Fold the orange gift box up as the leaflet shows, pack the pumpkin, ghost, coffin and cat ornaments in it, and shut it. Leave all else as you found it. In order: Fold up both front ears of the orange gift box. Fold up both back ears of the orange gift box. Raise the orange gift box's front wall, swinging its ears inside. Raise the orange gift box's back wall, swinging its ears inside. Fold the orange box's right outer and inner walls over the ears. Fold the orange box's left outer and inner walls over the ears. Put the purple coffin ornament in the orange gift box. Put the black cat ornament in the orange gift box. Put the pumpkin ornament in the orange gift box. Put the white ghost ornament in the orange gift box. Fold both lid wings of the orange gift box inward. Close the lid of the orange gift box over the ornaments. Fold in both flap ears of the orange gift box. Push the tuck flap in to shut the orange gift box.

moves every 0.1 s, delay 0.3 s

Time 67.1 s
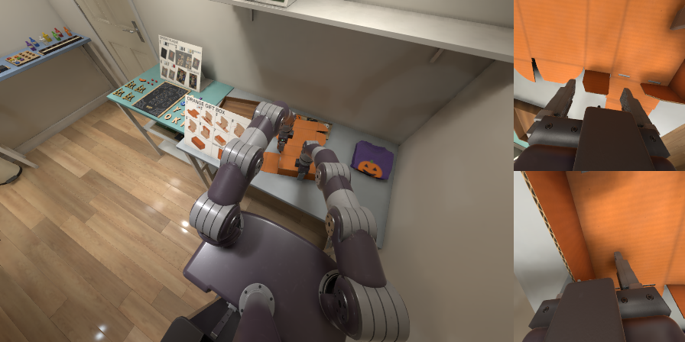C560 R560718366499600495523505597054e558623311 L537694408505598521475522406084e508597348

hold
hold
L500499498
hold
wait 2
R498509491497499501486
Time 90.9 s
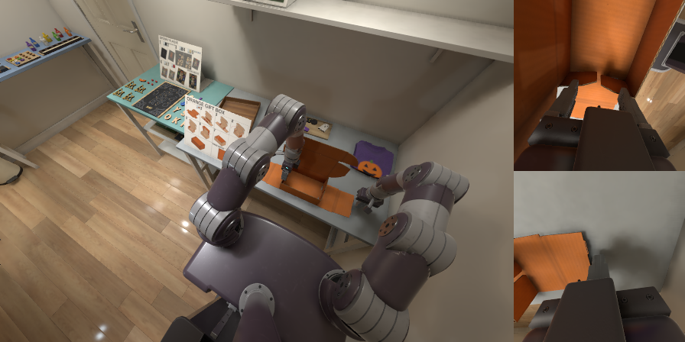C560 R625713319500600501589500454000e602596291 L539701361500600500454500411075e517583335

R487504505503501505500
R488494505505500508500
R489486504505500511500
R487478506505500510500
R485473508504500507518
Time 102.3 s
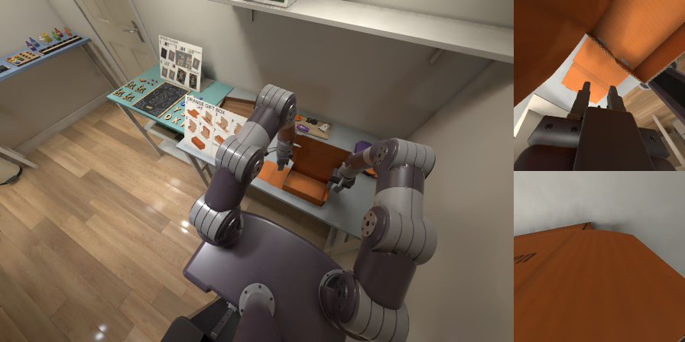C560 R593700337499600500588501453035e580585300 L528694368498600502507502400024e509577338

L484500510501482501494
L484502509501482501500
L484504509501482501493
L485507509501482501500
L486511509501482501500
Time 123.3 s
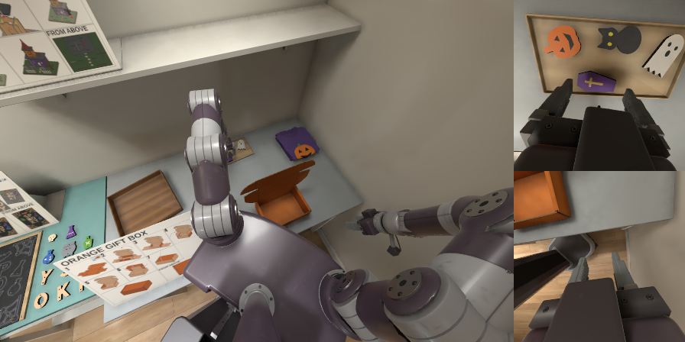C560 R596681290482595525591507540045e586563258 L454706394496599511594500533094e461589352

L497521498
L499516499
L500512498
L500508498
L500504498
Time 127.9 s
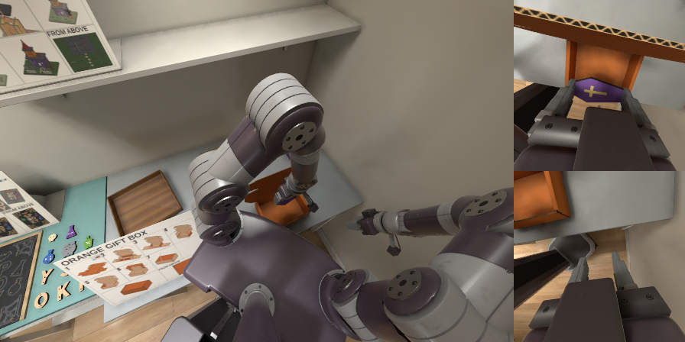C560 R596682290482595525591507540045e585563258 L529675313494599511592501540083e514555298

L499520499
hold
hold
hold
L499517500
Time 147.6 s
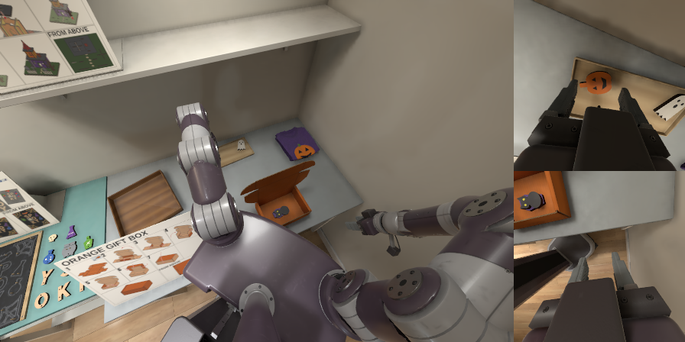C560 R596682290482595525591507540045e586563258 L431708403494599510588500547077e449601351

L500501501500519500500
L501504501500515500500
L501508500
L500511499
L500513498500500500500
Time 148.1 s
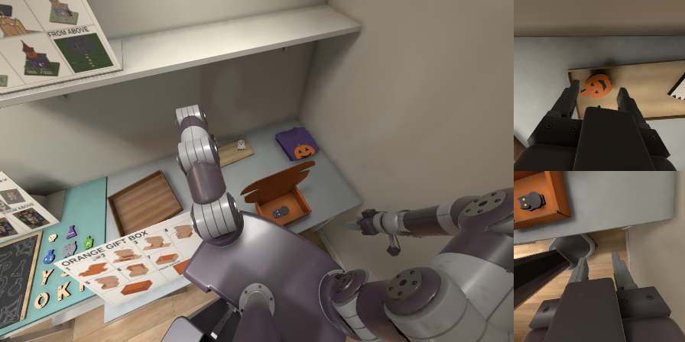C560 R596682290482595525591507540045e586563258 L431710404498599512599500514071e447603351

L500512499
L501510499
L501506499
hold
hold
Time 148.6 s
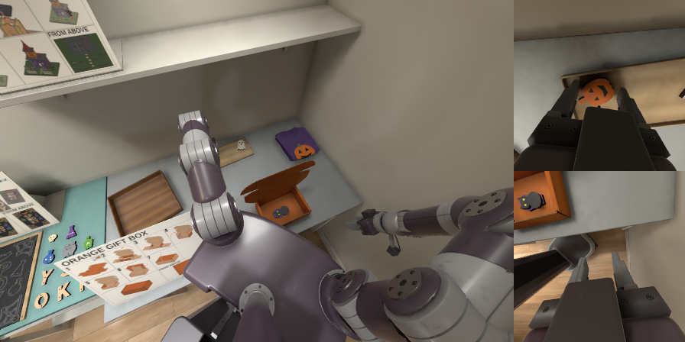C560 R596682290482595525591507540045e586563258 L431717404498599512599500513071e447609352

hold
L500500499500500500465
hold
hold
hold
L501497498
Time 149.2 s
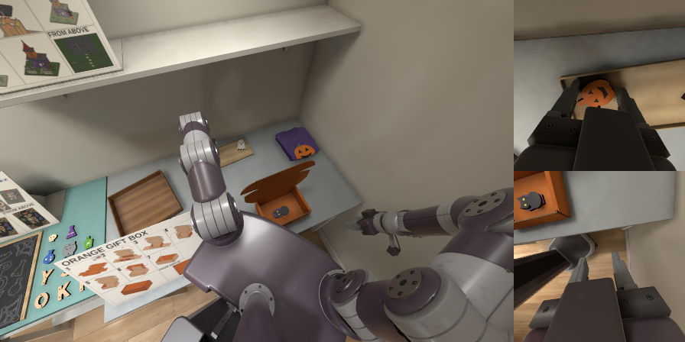C560 R596682290482595525591507540045e586563258 L431717404498599512599500513057e447610352

L502478496
L505456493
L513449485500499500500
L522453477499498499500
L528459472499497499500
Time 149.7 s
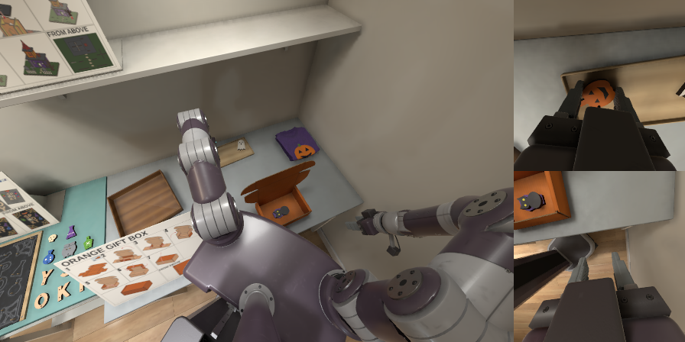C560 R596682290482595525591507540045e586563257 L432709403498599513599501513057e448601350

L530463470499496500500
L531464469499496500500
L532464468499497499500
L532464468499497499500
L532465468499497499500
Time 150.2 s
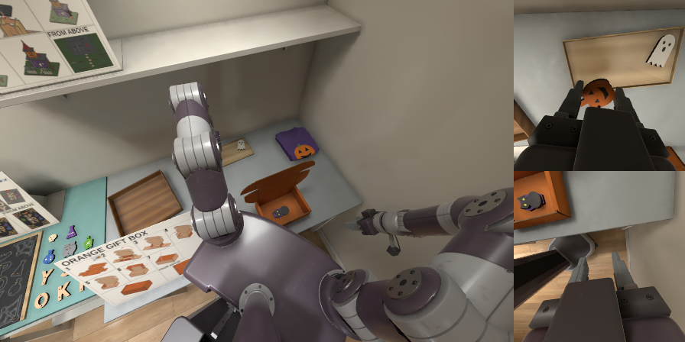C560 R596682290482595525591507540045e586563258 L445687389497599513598501519057e457575341

L532465469499497499500
L532465468499496500500
L532465468499496500500
L531464469499497499500
L531464469498497499500
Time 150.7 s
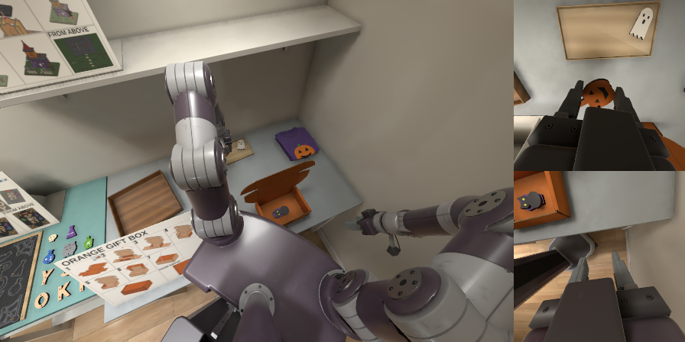C560 R596682290482595525591507540045e586563258 L462669373496599513597500525057e468556325

L531465468498497499500
L531466468499497499500
L532465469499496499500
L533467468499496500500
L534471467499497500500
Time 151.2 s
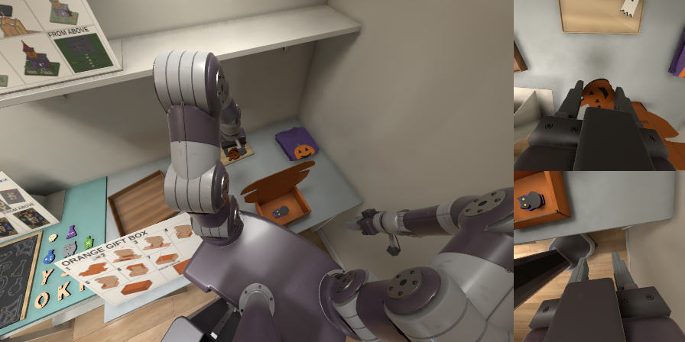C560 R596682290482595525591507540045e586563258 L479651357496599513595500530057e475543303

L536479465499498499500
L539486464499498499500
L541493464498498499500
L542497464498498499500
L542499464499498499500
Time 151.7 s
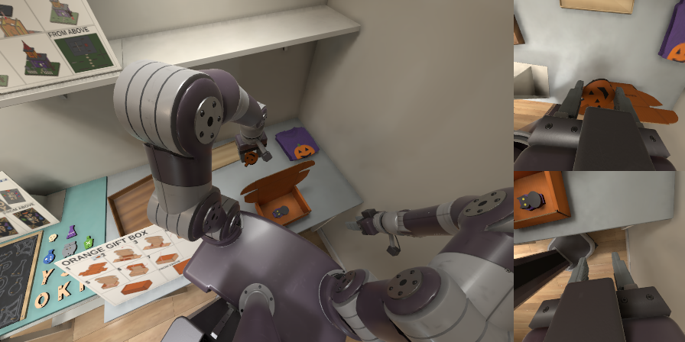C560 R596682290482595525591507540045e586563258 L497638339494599513594501535057e475538285

L542500463499498498500
L541502463499498498500
L540507465
L532522472499499499500
L522538481
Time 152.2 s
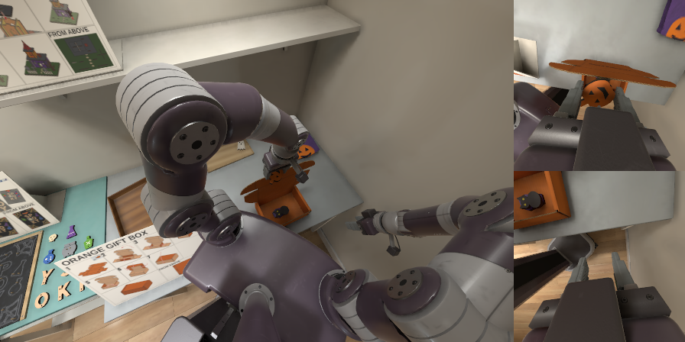C560 R596682290482595525591507540045e586563258 L520638320494599513592500539057e478538283

L512549491
L504553498
L500554500
L500554501
L500554501
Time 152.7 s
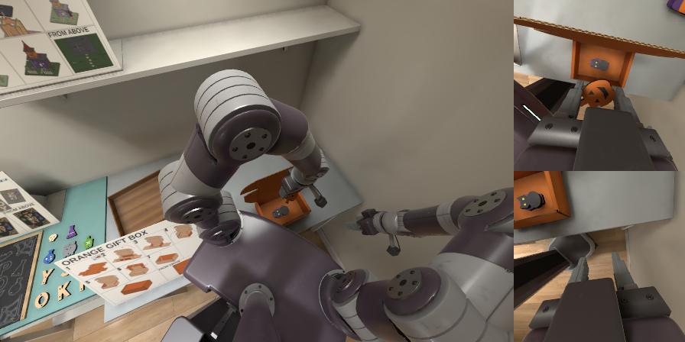C560 R596682290482595525591507540045e585563258 L530658311494599511592501540057e496545290

L500554500
L500554500e535541515
L499550500
L500531499
L499510499
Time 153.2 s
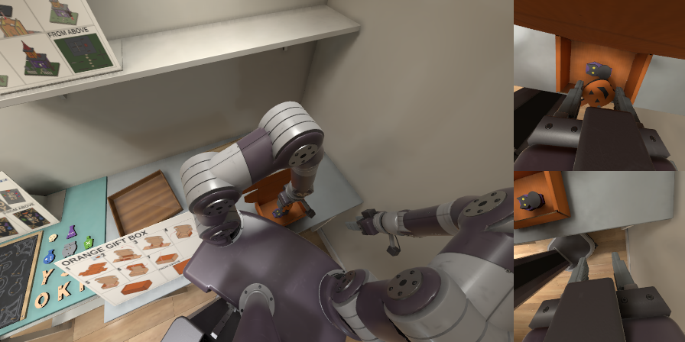C560 R596682290482595525591507540045e586564258 L531691312494599511592501539057e516565298

hold
hold
L498513502
L498526504500499500500
L497531503
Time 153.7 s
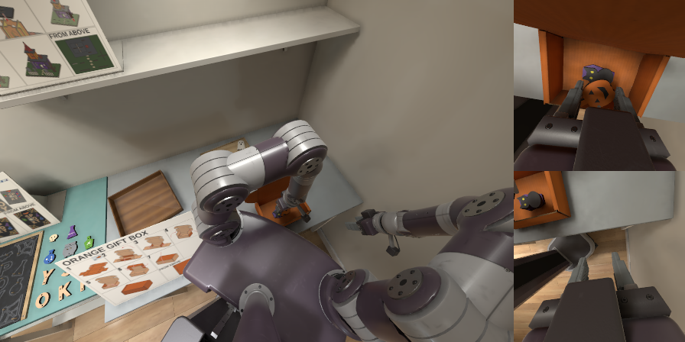C560 R596683290482595525591507540045e586564259 L531696312495599511592500539057e519572299

L498529502
L498522500
L498513500
L499508499
L499506499500500500513
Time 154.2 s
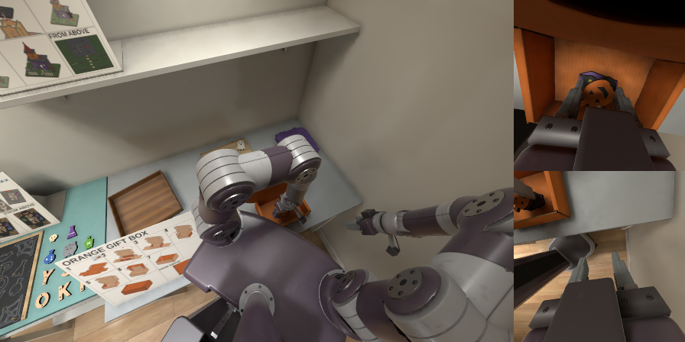C560 R596683290482595525591507540045e586564258 L530711313495599511592500540057e520586301

hold
hold
hold
hold
hold
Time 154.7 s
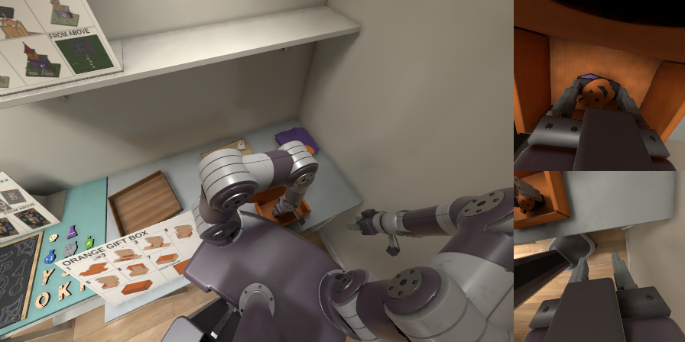C560 R596683290482595525591507540045e586564258 L530714313495599511592500540070e520589301

hold
L500477498
L501455497
L500446497
L498446497
L498446498
L498446499
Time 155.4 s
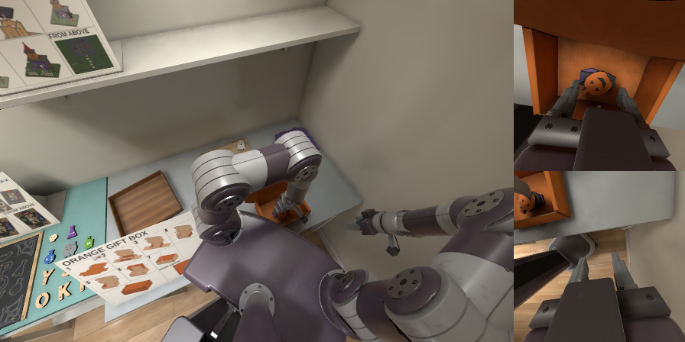C560 R596683290482595525591507540045e586564258 L531698312496599512592499540070e517574299

L498446499
L498447498
L498447497e460470482
L497446498499500501497
L496445499
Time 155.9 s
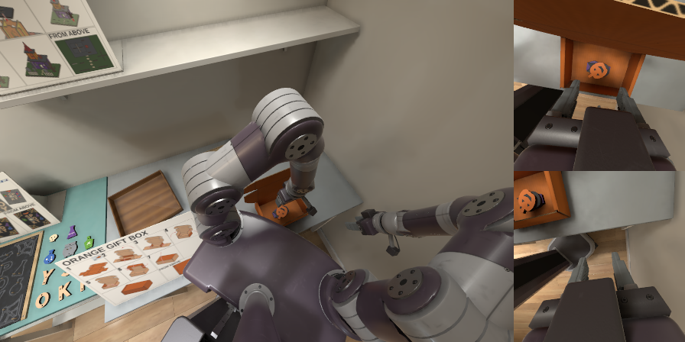C560 R596683290482595525591507540045e586564258 L530669312496599512592499540070e506549294

L495447503
L490457516500501501500
L483469530
L477483541500502500500
L473493546500502501500
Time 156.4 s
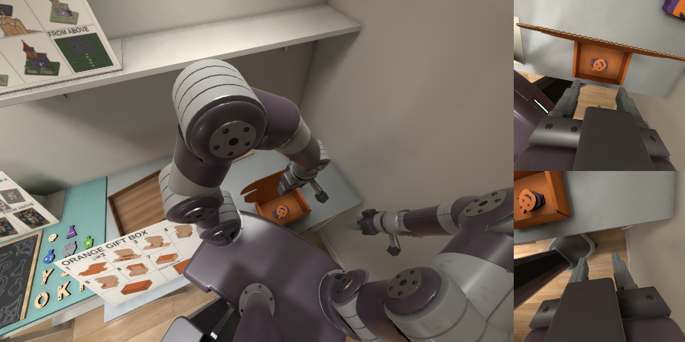C560 R596682290482595525591507540045e586563259 L528642314496599511592499539067e485538286

L472498547500502501500
L473500547501502501500
L473503548501503501500
L473506547501503501500
L475514546501503500500
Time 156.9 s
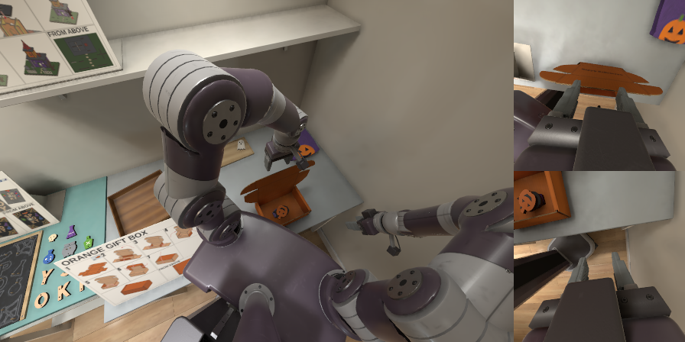C560 R596682290482595525591507540045e586563258 L515637338496599510593500536067e482538291

L477521543502503500500
L479528541502504501500
L480532539502505501500
L481534538501504500500
L481535537501504500500
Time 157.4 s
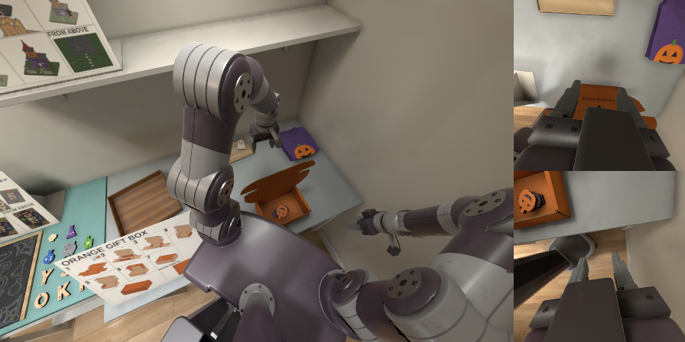C560 R596682290482595525591507540045e586563258 L503646362497599510595500530067e484543308

L481535537502505500500
L481534537502505500500
L481534537502504500500
L481534537501504501500
L482534537501505501500
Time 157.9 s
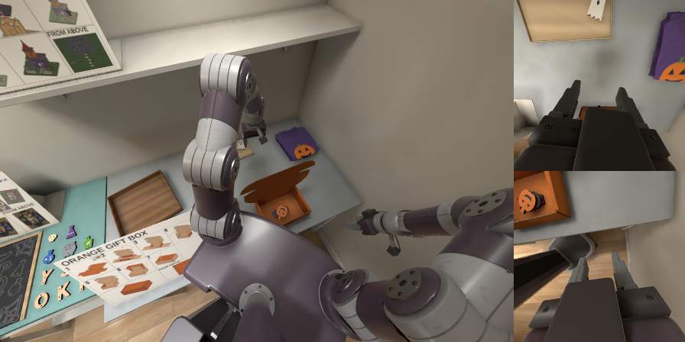C560 R596682290482595525591507540045e586563258 L494665382498599511598500521067e484557330

L482534538502505500500
L481534538502504500500
L481534537502504500500
L482535536501504500500
L482536536501504500500
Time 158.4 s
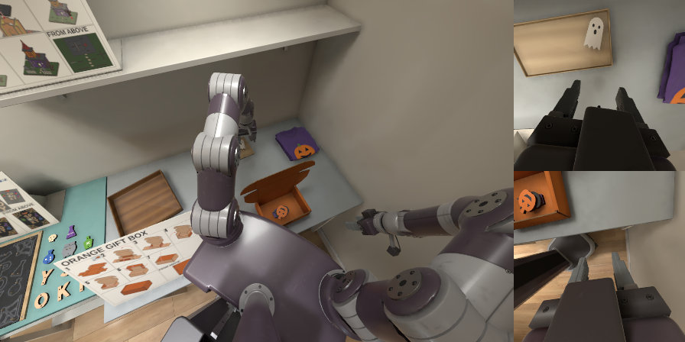C560 R596682290482595525591507540045e586563258 L485683402498599511599500513067e480578347

L483540531502503500500
L485541523502502500500
L491527512
hold
hold
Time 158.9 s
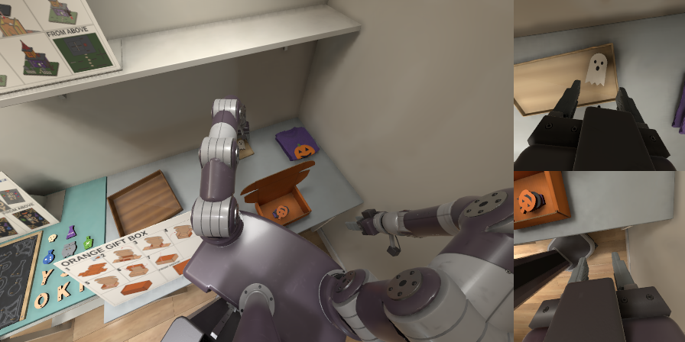C560 R596682290482595525591507540045e586563257 L476704419499599511600500507067e475606357

hold
hold
hold
L499511500500500500491
L498521500
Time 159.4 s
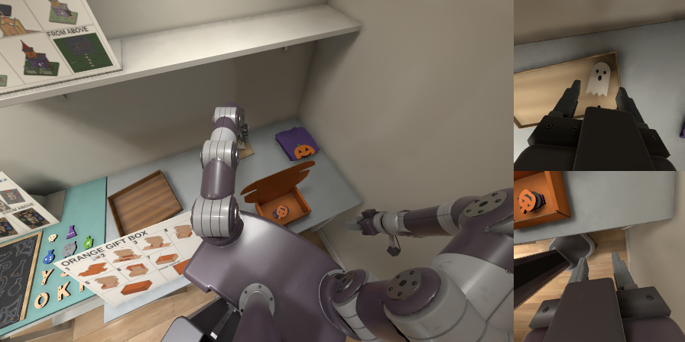C560 R596682290482595525591507540045e586563258 L475706421499599512600500507067e474609358

L498522499
L499516499
L500511498
L500508498
L500504499
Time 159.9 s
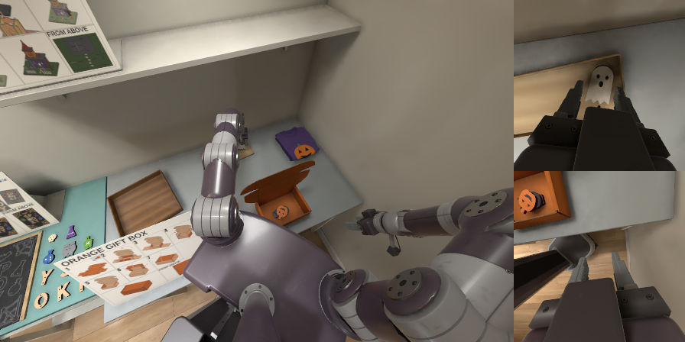C560 R596682290482595525591507540045e586563257 L475716421499599512600500507058e474617358

hold
hold
hold
L500500499500500500468
L501495499
L502476496
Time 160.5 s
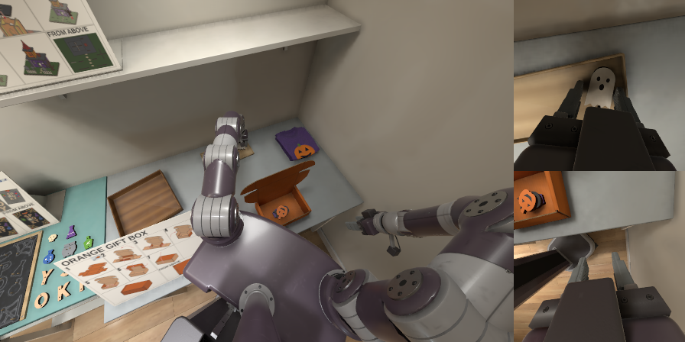C560 R596682290482595525591507540045e586563258 L475717421499599512600500507058e474620358

L504456491501499500500
L508449481501498500500
L513452472500497500500
L516456465499496500500
L518460462498496500500
